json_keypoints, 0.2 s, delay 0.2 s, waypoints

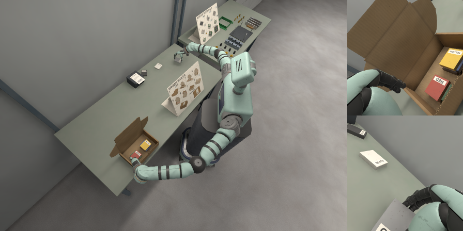R 442 -642 833, 7 21 -98, 95 -30 0, 66, tips 13 -3 105, 18 76 106, 3 76 105. L 576 493 964, 0 0 -100, -73 69 0, 81, tips 12 10 103, 18 -87 105, 3 -90 106. Base. Camera 437 707 2045, -3 -49 -87, -98 -14 11
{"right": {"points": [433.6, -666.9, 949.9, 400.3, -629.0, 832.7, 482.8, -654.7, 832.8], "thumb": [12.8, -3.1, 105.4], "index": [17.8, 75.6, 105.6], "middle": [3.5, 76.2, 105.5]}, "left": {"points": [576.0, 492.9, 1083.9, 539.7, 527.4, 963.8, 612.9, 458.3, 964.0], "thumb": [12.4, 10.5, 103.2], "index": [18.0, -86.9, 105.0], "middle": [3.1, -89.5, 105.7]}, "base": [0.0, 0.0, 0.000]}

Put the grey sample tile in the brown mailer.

{"right": {"points": [474.9, -600.9, 999.8, 448.0, -564.8, 882.8, 517.4, -586.2, 882.8], "thumb": [13.3, 9.2, 107.2], "index": [17.6, 68.0, 106.2], "middle": [3.4, 71.8, 105.0]}, "left": {"points": [576.3, 494.1, 1084.2, 540.1, 528.4, 964.0, 613.3, 459.4, 964.3], "thumb": [12.5, 11.0, 102.9], "index": [18.0, -88.2, 104.8], "middle": [3.1, -89.7, 105.6]}, "base": [-0.2, -0.8, -0.001]}
